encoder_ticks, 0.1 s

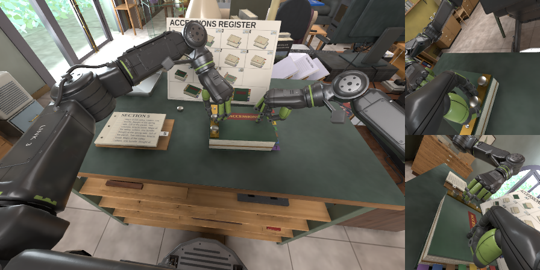R joints 66 50 -57 94 115 -61 -46, 497 -130 69, 7 35 -93, 19 92 36, 0, tips 21 44 80, 17 50 125, 6 44 75, -10 40 66, -20 34 61. L joints 90 16 -78 63 121 -93 -77, 488 18 81, 0 0 -100, 62 79 0, 20, tips 15 -30 125, 24 -65 126, 6 -66 126, -10 -40 66, -21 -39 59. Torso joints 323. Base. Head 7 49. Camera 98 8 429, 65 8 -75, 12 -99 0
2798,2623,1403,3121,3354,1351,1522,0,21,44,80,17,50,125,6,44,75,-10,40,66,-20,34,61,3072,2230,1157,2764,3428,988,1171,20,15,-30,125,24,-65,126,6,-66,126,-10,-40,66,-21,-39,59,323,0,0,2048,2126,2603

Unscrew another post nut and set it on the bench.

2795,2620,1395,3119,3345,1349,1521,0,21,44,80,17,48,125,6,43,74,-10,40,66,-20,34,61,3080,2288,1138,2854,3420,1099,1320,3,17,-44,120,23,-55,123,6,-56,122,-10,-40,63,-20,-39,56,321,0,0,2048,2126,2603
